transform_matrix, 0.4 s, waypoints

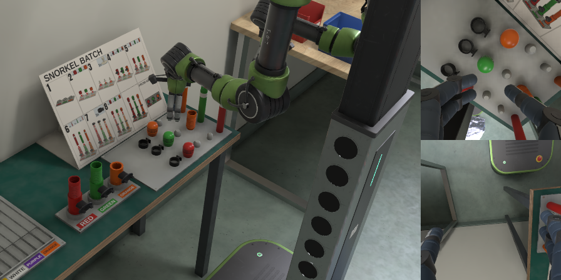R 334 -260 947, 0 0 -100, 0 100 0, 126, tips 0 -75 146, 12 74 147, -12 74 147. L 444 81 884, -2 2 -100, 56 -83 -3, 37, tips 0 27 145, 12 -26 146, -12 -27 147. Base. Camera -468 1309 1984, 42 -67 -62, -80 -60 10
right matrix: -1.000 0.000 -0.003 0.334 0.000 1.000 0.004 -0.260 0.003 0.004 -1.000 0.947; gripper: 0.126; thumb: 0.000 -0.075 0.146; index: 0.012 0.074 0.147; middle: -0.012 0.074 0.147
left matrix: 0.827 0.562 -0.015 0.444 0.562 -0.827 0.025 0.081 0.001 -0.029 -1.000 0.884; gripper: 0.037; thumb: 0.000 0.027 0.145; index: 0.012 -0.026 0.146; middle: -0.012 -0.027 0.147
base: 0.000 0.000 0.000

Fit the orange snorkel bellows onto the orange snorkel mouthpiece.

right matrix: -1.000 0.011 0.000 0.334 0.011 1.000 0.007 -0.260 0.000 0.007 -1.000 0.947
left matrix: 0.806 0.591 -0.002 0.448 0.591 -0.806 0.005 -0.013 0.001 -0.005 -1.000 0.868; gripper: 0.036; middle: -0.012 -0.025 0.146
